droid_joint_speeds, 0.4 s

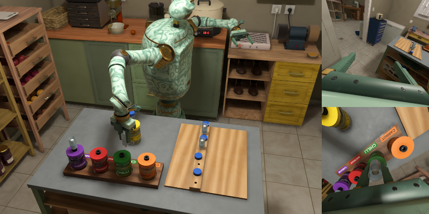R joints 51 122 -78 68 148 -89 72, 100 -769 215, -1 0 -100, 98 -21 -1, 31. L joints -44 73 52 114 -57 54 -77, 433 375 266, 60 -72 -34, -76 -65 1, 110. Torso joints 341. Base. Camera 689 -1646 1125, -34 74 -58, 92 39 -3

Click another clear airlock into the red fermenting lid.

[0.63, -0.12, -0.32, -0.81, -0.10, -0.48, -0.52, 0.81, 0.00, 0.00, 0.00, 0.00, 0.00, 0.00, 0.00, 0.00, 0.000, 0.000, 0.000, 0.000]
